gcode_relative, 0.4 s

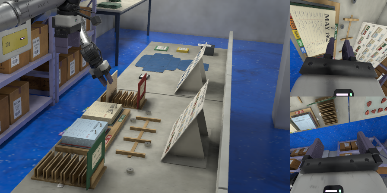R 420 -280 540, 0 0 -100, 0 -100 0, 94. L 353 440 198, 50 17 -85, 87 -7 49, 25. Base. Camera 920 -1575 862, -17 93 -33, 98 20 6

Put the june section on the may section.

T2 G91 G1 X6.2 Y85.5 Z22.8 A2.7 B11.6 C1.2 S24.6
